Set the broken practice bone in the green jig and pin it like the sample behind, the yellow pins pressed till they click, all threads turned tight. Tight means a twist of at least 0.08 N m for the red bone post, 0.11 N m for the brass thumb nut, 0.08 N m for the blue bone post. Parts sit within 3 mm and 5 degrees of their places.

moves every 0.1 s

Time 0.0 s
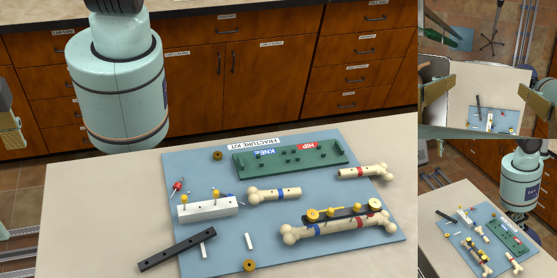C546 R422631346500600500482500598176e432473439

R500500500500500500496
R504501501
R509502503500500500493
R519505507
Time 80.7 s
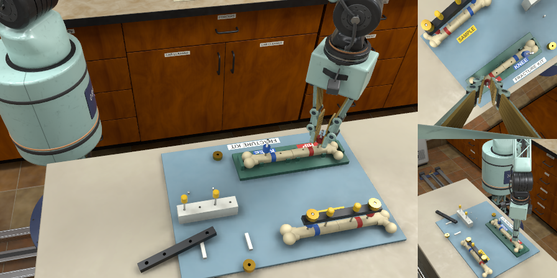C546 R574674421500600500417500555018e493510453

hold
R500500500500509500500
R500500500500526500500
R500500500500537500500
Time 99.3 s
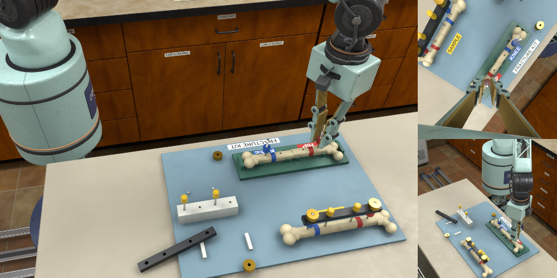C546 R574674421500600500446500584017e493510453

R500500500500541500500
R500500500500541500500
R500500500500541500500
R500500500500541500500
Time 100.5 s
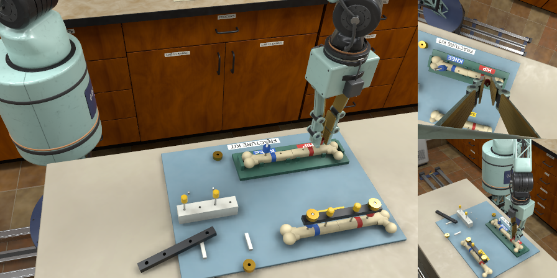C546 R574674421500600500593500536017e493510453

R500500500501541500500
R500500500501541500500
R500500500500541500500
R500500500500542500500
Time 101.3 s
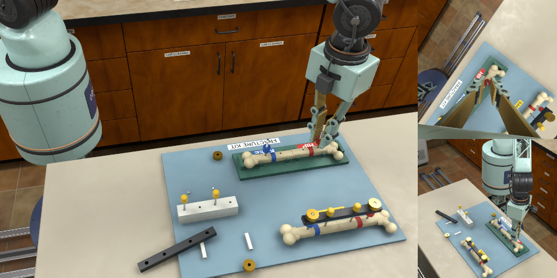C546 R574675421500600500564500424017e493510453

R500500500500541500500
R500500500500541500500
R500500500500541500500
R500500500500532500510
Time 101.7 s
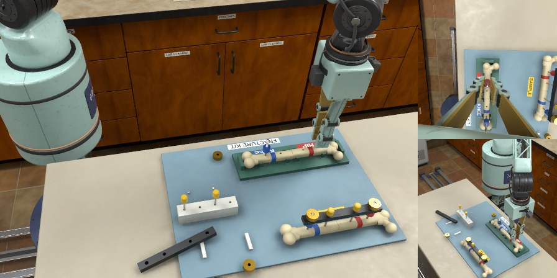C546 R574675421500600500508500400017e493510453

R500500500500516500509
hold
hold
hold
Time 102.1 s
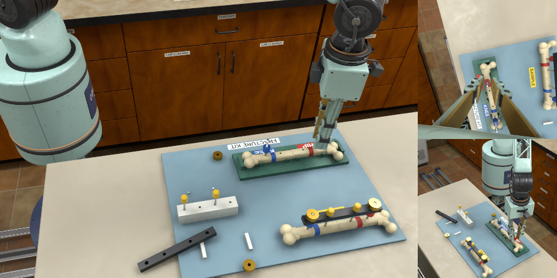C546 R574675421500600500486500401026e493510453

hold
R500500500500490500500
R500500500500474500500
R500500500500463500500
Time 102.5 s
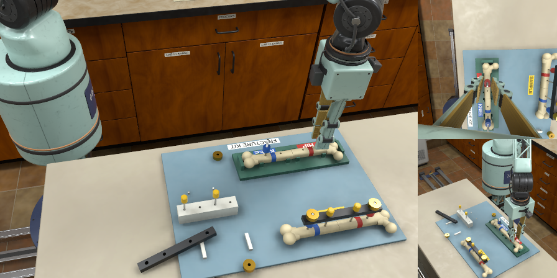C546 R574675421500600500511500401026e493510453

R500500500500460500500
R500500500500459500500
R500500500500459500500
R500500500500459500500
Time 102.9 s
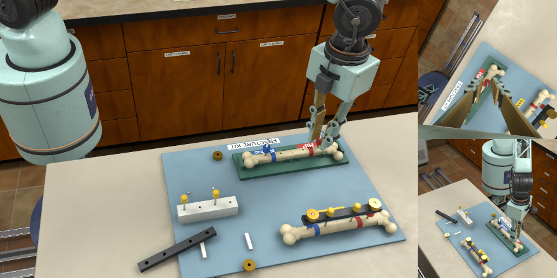C546 R574675421500600500560500420026e493510453

R500500500500460500500
R500500500500460500500
R500500500500459500500
R500500500500459500500
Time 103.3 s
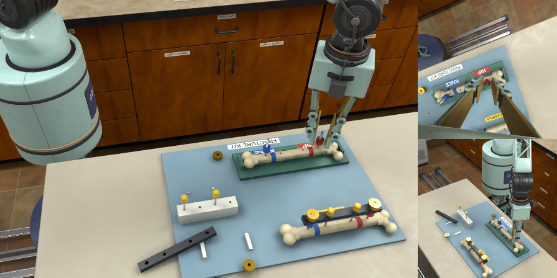C546 R574675421500600500595500469026e493510453

R500500500500459500500
R500500500500460500500
R500500500500460500500
R500500500500459500500
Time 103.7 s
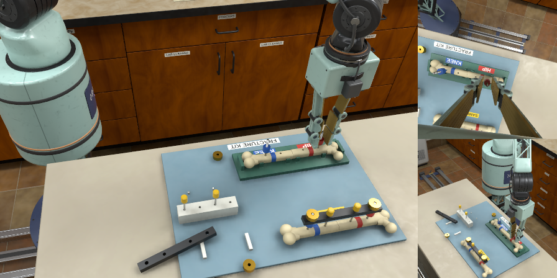C546 R574675421500600500593500537026e493510453

R500500500500459500500
R500500500500460500500
R500500500500460500500
R500500500500459500500
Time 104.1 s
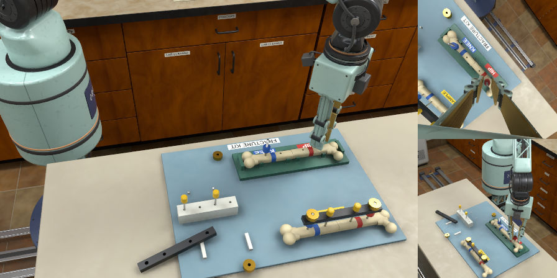C546 R574675421500600500561500579026e493510453

R500500500500460500500
R500500500500460500500
R500500500500460500500
R500500500500459500500
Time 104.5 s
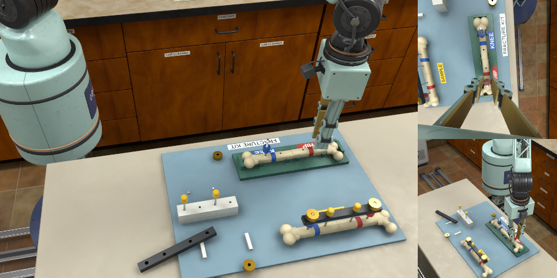C546 R574675421500600500498500600026e493510453

R500500500500459500500
R500500500500459500500
R500500500500460500500
R500500500500460500500
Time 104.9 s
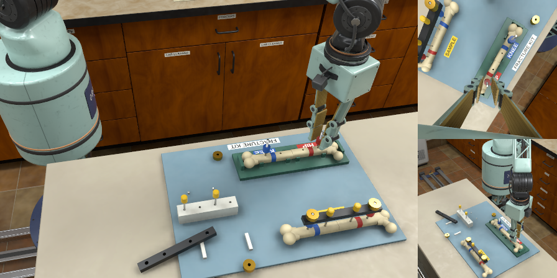C546 R574675421500600500441500581026e493510453

R500500500500460500500
R500500500500459500500
R500500500500459500500
R500500500500459500500
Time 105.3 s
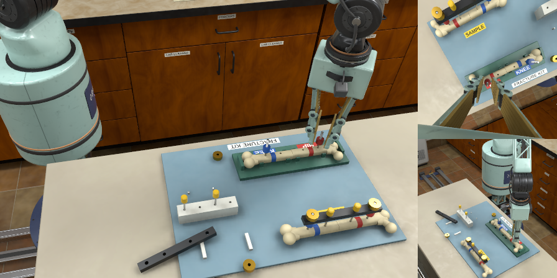C546 R574675421500600500405500532026e493510453

R500500500500460500500
R500500500500460500500
R500500500500460500500
R500500500500459500500
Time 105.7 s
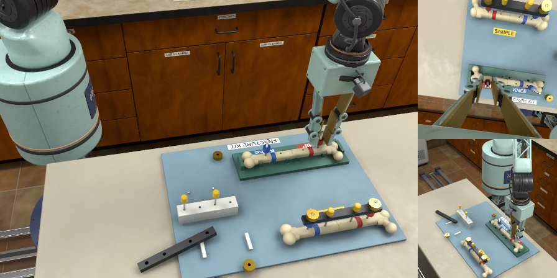C546 R574675421499600500404500472026e493510453

R500500500500468500500
R500500500500485499500
hold
R500500500500500500500
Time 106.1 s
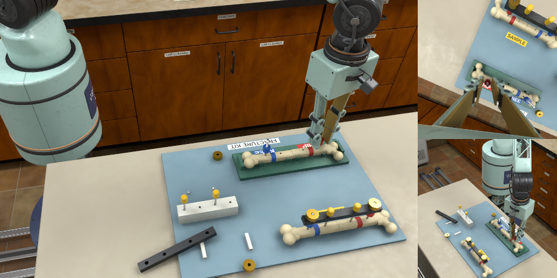C546 R574675421500600500412500452026e493510453

R500500500500500500483
hold
hold
hold
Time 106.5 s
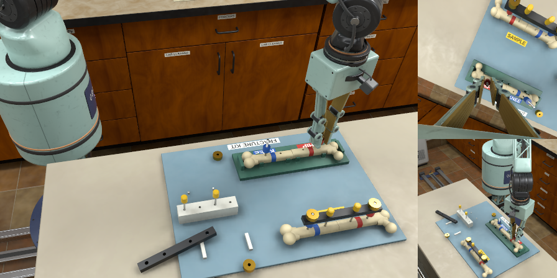C546 R574675421500600500412500452018e493510453

hold
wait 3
R500500500500517500500
R500500500500534500500
R500500500500540500500
